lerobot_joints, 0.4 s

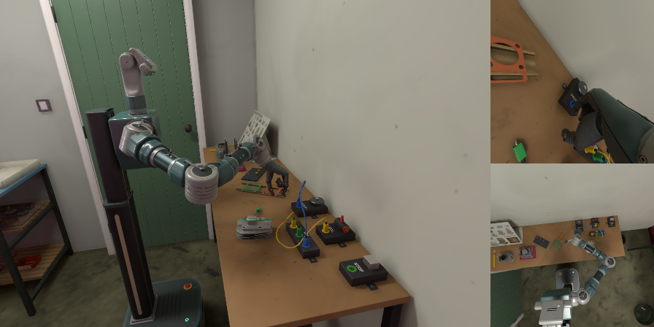R joints 67 50 -70 106 42 -85 43, 580 -210 89, -6 -29 -96, 100 6 -8, 19, tips 16 23 124, 15 71 125, 7 43 74, -10 41 66, -21 38 59. Torso joints 707. Base. Camera 292 -1148 581, 15 93 -35, 98 -18 -5
{"j1.pos": 66.6, "j2.pos": 49.9, "j3.pos": -69.7, "j4.pos": 106.1, "j5.pos": 41.9, "j6.pos": -84.8, "j7.pos": 43.1, "grip.pos": 19, "thumb_x.pos": 15.6, "thumb_y.pos": 23.3, "thumb_z.pos": 124.3, "index_x.pos": 15.1, "index_y.pos": 70.7, "index_z.pos": 125.3, "middle_x.pos": 6.6, "middle_y.pos": 43.2, "middle_z.pos": 73.6, "ring_x.pos": -9.7, "ring_y.pos": 40.7, "ring_z.pos": 65.8, "little_x.pos": -21.1, "little_y.pos": 38.5, "little_z.pos": 59.0, "t1.pos": 706.8, "forward.pos": 0.0, "left.pos": 0.0, "turn_left.pos": 0.0}

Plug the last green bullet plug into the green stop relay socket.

{"j1.pos": 59.9, "j2.pos": 58.5, "j3.pos": -63.3, "j4.pos": 113.6, "j5.pos": 47.5, "j6.pos": -78.4, "j7.pos": 55.5, "grip.pos": 19, "thumb_x.pos": 15.5, "thumb_y.pos": 24.0, "thumb_z.pos": 124.3, "index_x.pos": 14.8, "index_y.pos": 71.0, "index_z.pos": 125.2, "middle_x.pos": 6.5, "middle_y.pos": 43.3, "middle_z.pos": 73.8, "ring_x.pos": -9.7, "ring_y.pos": 40.7, "ring_z.pos": 65.9, "little_x.pos": -21.0, "little_y.pos": 39.3, "little_z.pos": 59.7, "t1.pos": 706.8, "forward.pos": -0.1, "left.pos": 0.0, "turn_left.pos": 0.0}
